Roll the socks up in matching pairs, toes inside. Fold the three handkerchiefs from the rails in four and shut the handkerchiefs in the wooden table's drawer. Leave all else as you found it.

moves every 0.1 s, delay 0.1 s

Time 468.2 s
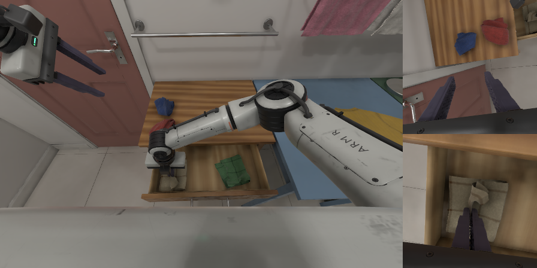C555 R472644297491600500600509504003e545545302 L429559340516587547503547412060e373527254 E500556

R499506500500500501500
R498506500
R499505501
R500503500
R500501500
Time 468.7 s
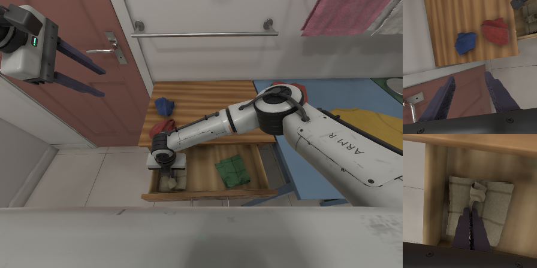C555 R471647297490599499599510504003e545547301 L429559340516587547503547412060e373527254 E500556

hold
hold
R500500500500500500510
R500500500500500500508
hold
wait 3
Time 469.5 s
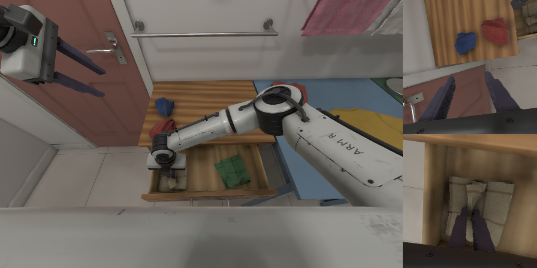C555 R471647297490599500599510504011e545547301 L429559340516587547503547412060e373527254 E500556

R499500500500500500508
R497500500
R495499500500500500517
R495499500
R495500500500500500509
R495500500
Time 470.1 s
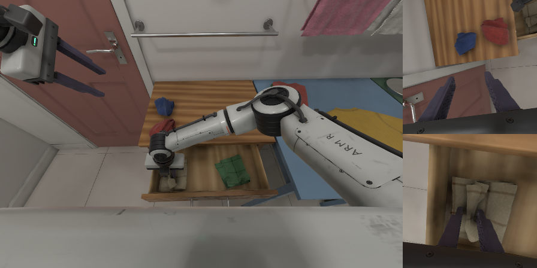C555 R469647297490599500599510504028e544548301 L429559340516587547503547412060e373527254 E500556

R495499500
R496499500
R497500500
hold
hold
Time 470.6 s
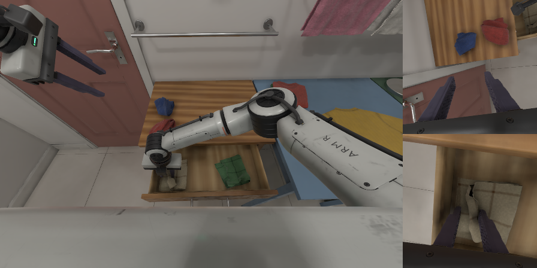C555 R467647297490599500599510504036e542548300 L429559340516587547503547412060e373527254 E500556

hold
hold
R499499499500500502500
R499498499500500505500e508496504
R499498499500500508500
R498498498500500509500
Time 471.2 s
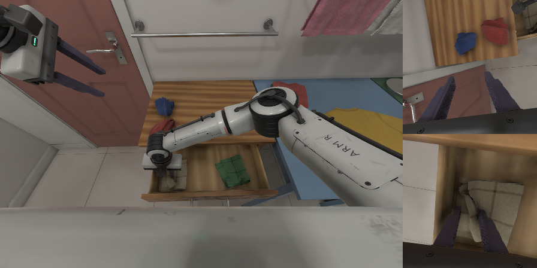C555 R467646297486599500599514504036e544547301 L429559340516587547503547412060e373527254 E500556

R497498497499500510500
R498497497499500510500
R498497497500500510500
R498498496500500511500
R498499496500500510500
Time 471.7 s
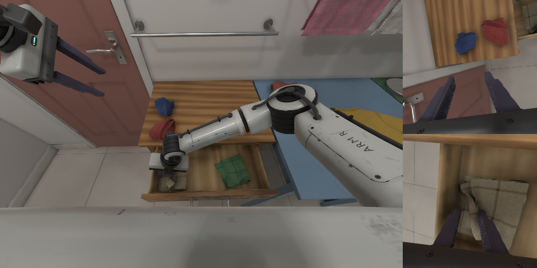C555 R465645295469595499595531503036e554548303 L429559340516587547503547412060e373527254 E500556

R498499496500500509497
R497498495499500509500
R497498494499500509500
R497498494500500509500
R497498493500500508496
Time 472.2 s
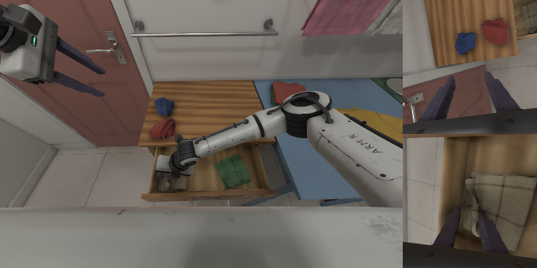C555 R464644293452588498588548503036e564552303 L429559340516587547503547412060e373527254 E500556

R497499494500500507500
R498500496500500505500
R499499498
hold
hold
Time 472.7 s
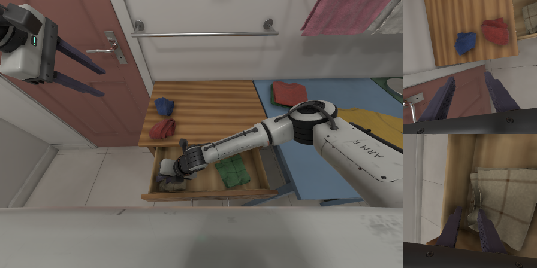C555 R463643290443582498582557503032e569557301 L429559340516587547503547412060e373527254 E500556

hold
hold
R500496500
R500490500
R501484500
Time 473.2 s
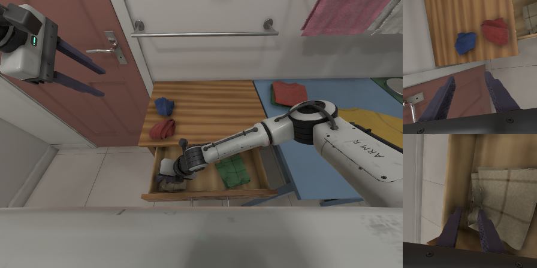C555 R463642290443582498582557503032e569556301 L429559340516587547503547412060e373527254 E500556

R501481500499501499507
R502480501499502497500
R505482501499502496513
R508483502498502495500
R510483504498503495508
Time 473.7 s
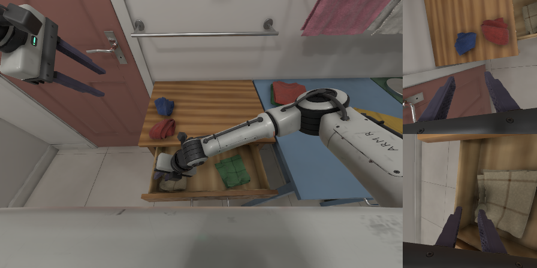C555 R464633290446584499584554501042e570549304 L429559340516587547503547412060e373527254 E500556

R513483504498503495500
R516485504498503495506e506478504
R518486506499503494500e507479503
R520486507499503494506 L500500500
R523487507498503495500
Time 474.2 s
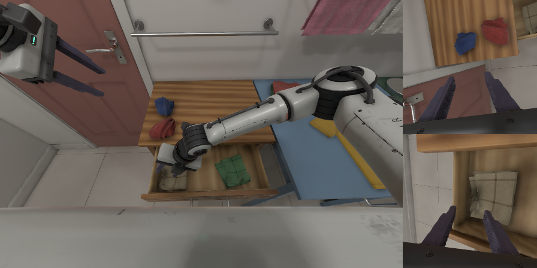C555 R472624293454589499589545494056e573539306 L429559340516587547503547412060e373527254 E500556

R525489509498503495505
R527489509498503495500
R528491509498503495503
R523494508499502496500
R516496506499501497500
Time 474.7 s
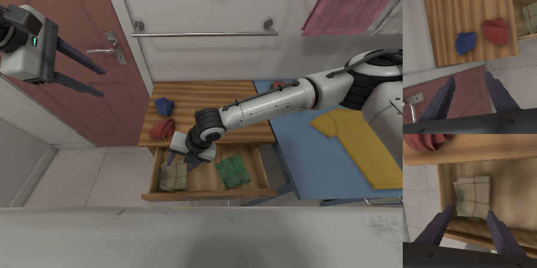C555 R486618298463593499592537487070e582531305 L429559340516587547503547412060e373527254 E500556

R508498503
R503500501500500499500
hold
hold
E500498
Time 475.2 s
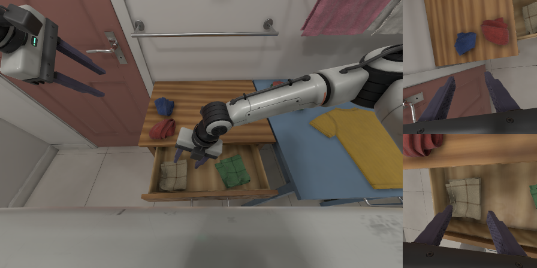C555 R491617299466594498593534486070e585530304 L429559340516587547503547412060e373527254 E500556

E500481
E500453
E500426
E500415
E500426
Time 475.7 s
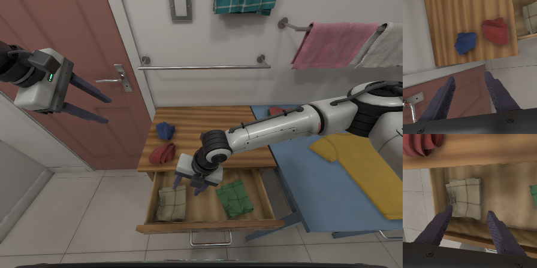C543 R491621296466594498593534486070e585534300 L429563336516587547503547412060e373531250 E500544

E500453
hold
hold
hold
hold
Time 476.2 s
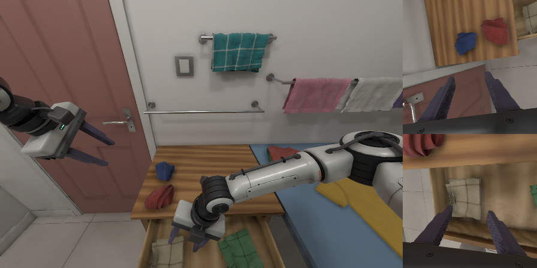C531 R491625293466594498593534486070e585538298 L429568333516587547503547412060e373536247 E500532

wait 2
R502496502501501500500 L501498501501500500500
R506492504501502501500 L502496503
R510487507502504502500 L504493505503500501500
R514483511503505503500 L505491507504500501500
R517479513504506503500e524485491 L507489509505500500500
R519476515504507504500 L508487511506500500503
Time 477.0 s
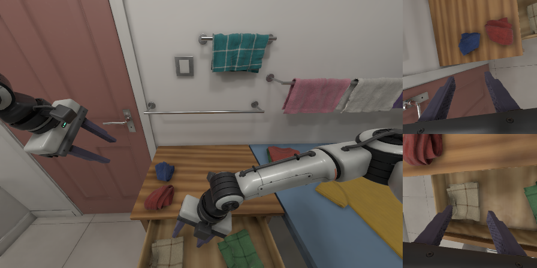C531 R495620296463593503591537482070e592536296 L430565335516585550503550414060e373535249 E500532

R520474516504508504500 L509485511506500500500
R520474517504508504500 L510485510506500500500
R520473517504507503500 L511485510506500500500
R520473517504507503500 L511486510506500500504
R520473518504508504500 L512485510506500500500
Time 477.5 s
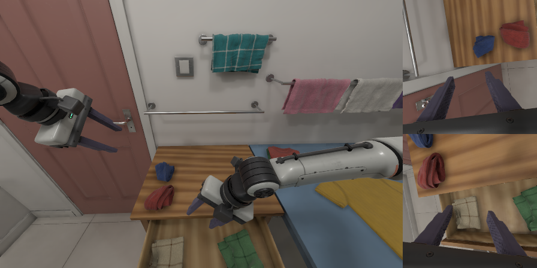C531 R505606305458589516585545473070e607529288 L435558341516579559503559420063e375535253 E500532

R520472518504508504500 L512484510506500500500
R520471519504507504500 L513483510506500500500
R520470519505507504500 L513483510506500500500
R520469520505508504500e518490479 L515483510506500500503
R520468520504508504500 L516482510506500500500
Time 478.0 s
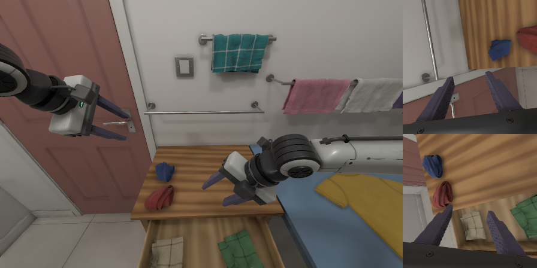C531 R515592314454584528578553466070e620525277 L441550346515573567503567426064e378533259 E500532

R521467521504508504500 L517481510506500500500
R522466522505508504503 L518481510506500500500
R523466522505508503500 L519481510507500501500
R522465523505508504500 L519480510507500501500
R522465524504508504500 L520480510506500500503e513490514
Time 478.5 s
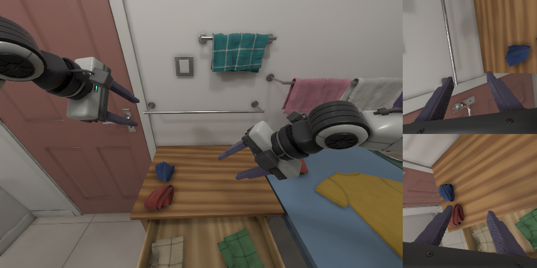C531 R528571326454577544567563460070e628521267 L452538352515564575502576435067e384530267 E500532

R522465524504508504500 L521480510506500500500e514489514
R522464523505508504500 L522480510506500500500e516490515
R521465523505508504500 L522479510507500500505
R521465524505508504500 L522479510507500500500
R520465524505508504500e501493495 L523480510506500500500
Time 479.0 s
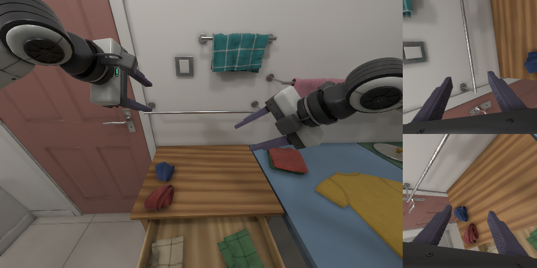C531 R540552339455569557555571456073e632520261 L463527358514555582502583444072e392525276 E500532

R520465524505508504500e499490496 L523481510506500500500
R519465523505508504500e498493499 L523480510507500500500
R517467523505508504500e498495501 L522481511507500500500
R516467523505508504503 L522482511506500500503
R515468522505508504500 L522482511506500500500
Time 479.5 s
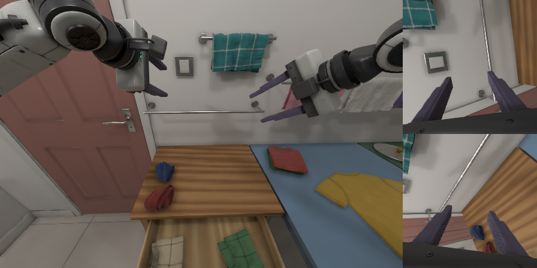C531 R550533352459560569542579456073e631516259 L475516364514545588502589455072e402520283 E500532

R514470521505509504500 L522482511506500500500
R514471521504508504500 L521484511506500500500
R513471520504507504500 L521484512506500500500
R512472520505507503500 L521484513506500500500
R511472521505507503500e492489505 L521484512506500500500
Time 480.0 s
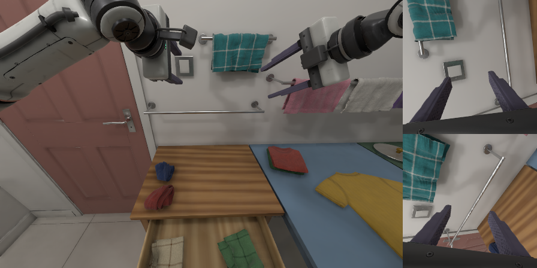C531 R558516364466552578529585456076e629513262 L487507370513535593501593464075e413516288 E500532

R511472521504507504500 L521485513506500500503
R511473520504507504500 L521486514506501500500
R510474520505507504500 L522486514506501500500
R509475520505508504503 L522486514506500500500
R509475520504508503500 L522486514506500500500
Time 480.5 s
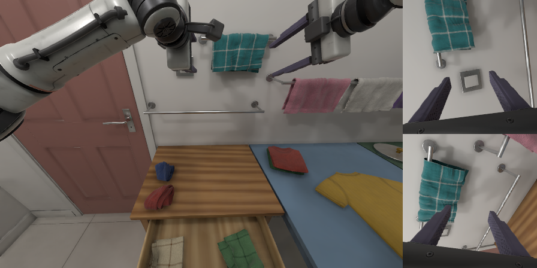C531 R563503374472544585519590460076e624508266 L498499377514526596501596473078e425513292 E500532

R509475519504507503500 L521486514505500500500
R507475519505507504500 L521487515505500500500e523493501
R507476519505507504500 L522487514506500500500
R506479517504506503500e487489506 L519488513506500500500
R504482514503505502500 L516491511504500500500
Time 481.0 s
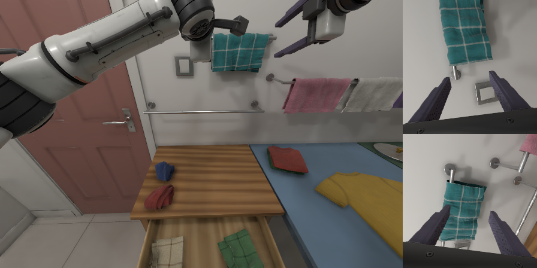C531 R568488386483535592506594466079e616503271 L511491386513516598500599484078e438510293 E500532

R503487510503504502500 L512493508503500500500
R502492507502503501500 L508495505
R502496504 L504498503502500500500
hold
L500501500
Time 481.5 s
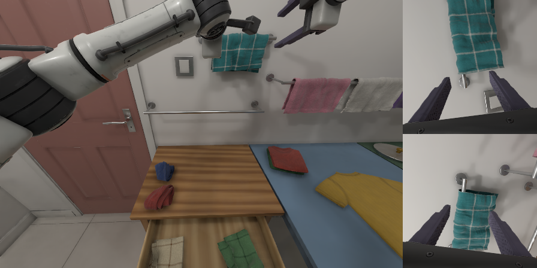C531 R570482391488531594502595469079e611500273 L517488390513511599500599489078e445509293 E500532

hold
B501500500
B510500500
B524500500
B536500500
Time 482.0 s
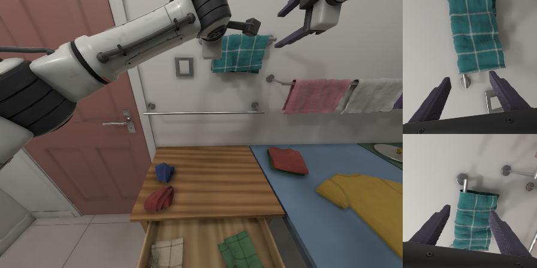C530 R570481391488531594502595469079e612500273 L517487390513510599500600490078e445510293 E500532

B539500500
B530500500
B513500500
hold
hold
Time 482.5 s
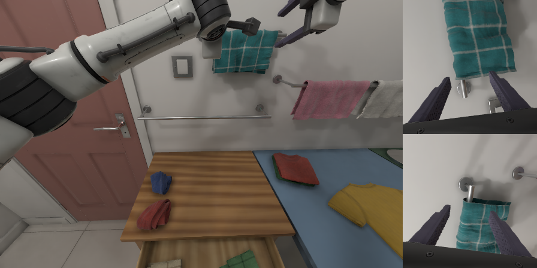C531 R570482392488531594502595469079e612500273 L517488390513510599500599490078e445509293 E500532

hold
hold
R500501501
hold
hold
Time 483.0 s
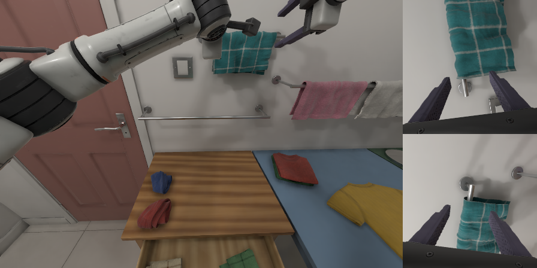C531 R570482391488531594502595469079e612500273 L517488390513510599500599490078e445510293 E500532

hold
R498506506 L503501506
R495512511 L506501512
R494515513 L508502514
R494514513 L507503514
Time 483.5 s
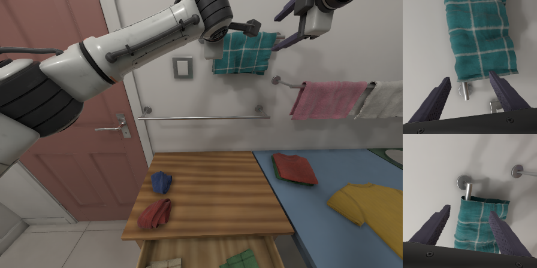C531 R568485394488531594502595469079e611501274 L518488393513510599500599490078e448510294 E500532

R496510513 L505502513500501500500
R497507513 L503501514
R498505514 L502501514
R498505514 L503502514
R498504514 L503501514
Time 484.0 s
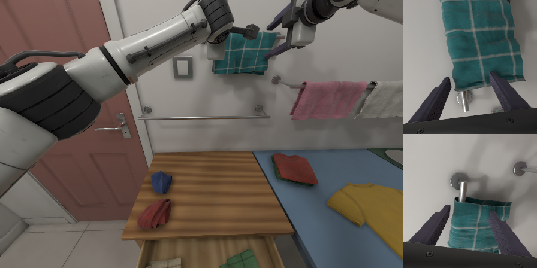C531 R566490402488531594502595469079e607503279 L521489401514510598500599489078e454511293 E500532

R498504514 L502501514
R498505514 L502501513
R499504513 L502502513
R499504510 L502502510
R499505506 L501503506
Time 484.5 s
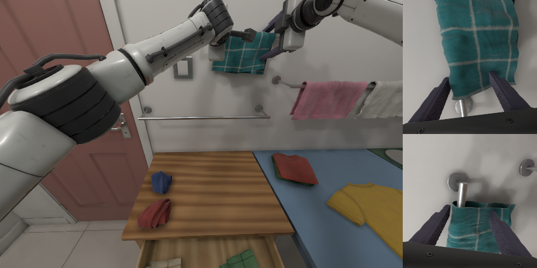C531 R565492409487531594502595469079e601504283 L522490408514510598500599489078e463511292 E500532

R499505502 L500504503
R500504499 L500506501
R501505498 L500506500
R500505498 L500506499
R500504499 L500505499
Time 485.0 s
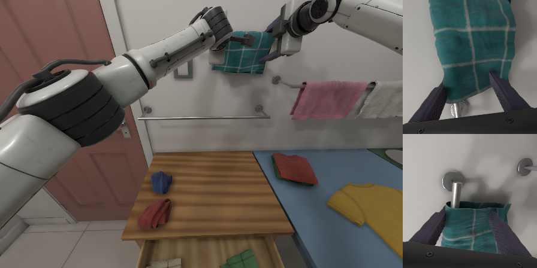C531 R565495410488531594502595469079e601505284 L522493409514510598500599490078e464513292 E500532

R500503499 L500503500
R501502499 L499503500
R501502499 L499503499
R501501497e503496496 L499502498
R501500495 L500502497
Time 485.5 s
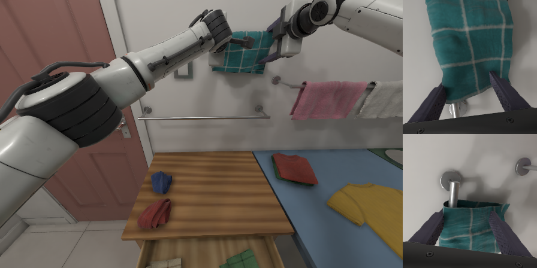C531 R565495409488531594502595469080e603506283 L522493409514510599500599490080e462513293 E500532

R501500494 L500502495
R501500494 L500502495
R501500494 L499502496
R501500494 L499502496
R501500494 L500502496
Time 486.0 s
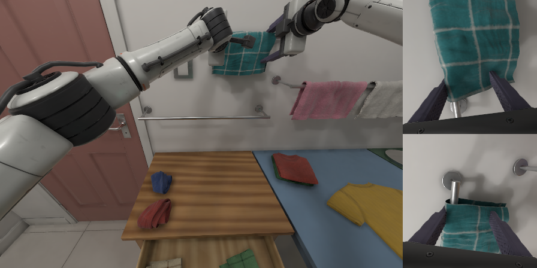C531 R566494406488531594502595469080e605504281 L521493406514510599500600490079e459513294 E500532

R501500494 L500502496
R501500494 L500502496
R501500495 L499502496
R501501497
hold
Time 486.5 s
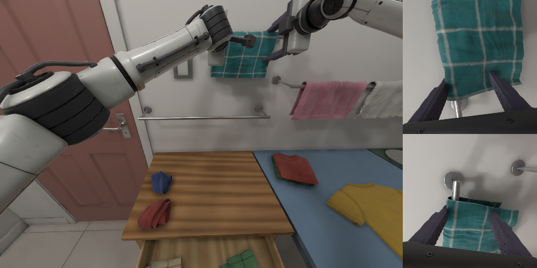C531 R566493403488530594502595470080e607504280 L521493404514510599500600490079e457513294 E500532

hold
hold
hold
hold
hold
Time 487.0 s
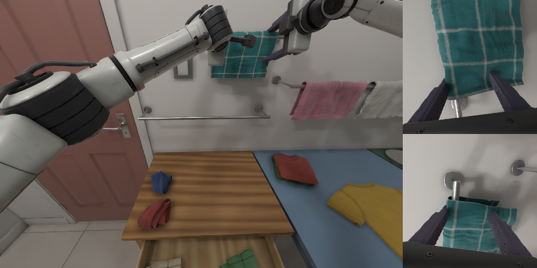C531 R566493403488530594502595470080e608504279 L521493404514510599500600490079e456513294 E500532

hold
hold
hold
hold
hold
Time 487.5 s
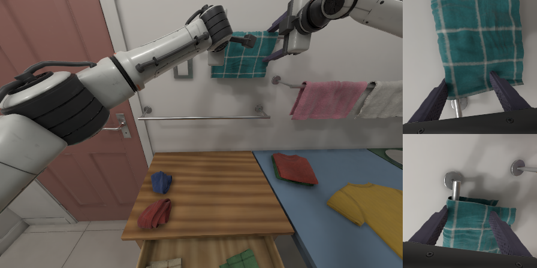C531 R566493403488530594502595470080e608504279 L521493404514510599500600490079e456513294 E500532

hold
hold
R499499501499500501496 L501500501499500500497
R499496502 L501497501499499500495
R499494502500500500495 L500495501499499500504
R500493502500501500500 L500493500
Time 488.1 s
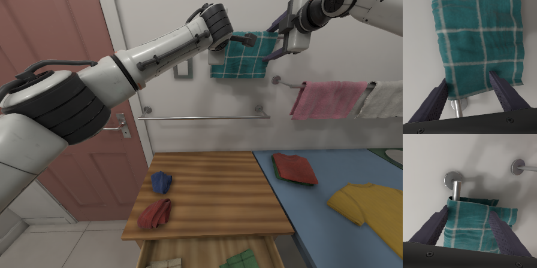C531 R566493403487531594501595469079e607504280 L521493404514510599500599489079e458513294 E500532

R499493502500501500495 L500493500500500499495
R499494503500500500500 L500494501
R500495504500500500495 L500494502500500500495
R501496504 L501494501
R500495503500500500495 L501494501500500500495
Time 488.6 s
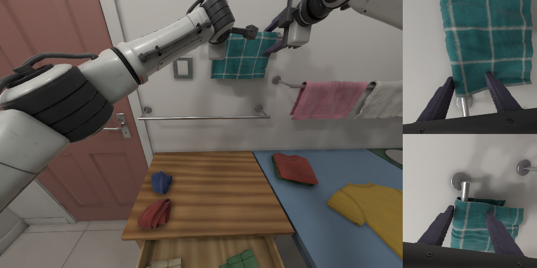C531 R566489405488531594501595468064e603502281 L521489405513511599501599489063e460511293 E500532

R499495503 L499494501
R499495503500500500495 L499495501500500500495
R500496503 L501495501
R500497502500500500495 L501497501500500500495
R500499501
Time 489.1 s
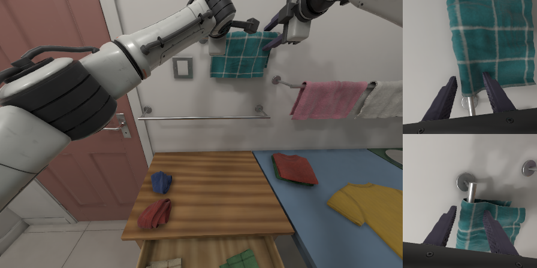C531 R566487406488532594501595468054e600501282 L521486405513511599501599489053e463509291 E500532

R500500501500500500495 L499500500500500500495
R500500500
R501500500500500500495 L500500500500500500495
R501500500
R500500500500500500495 L500500500500500500495
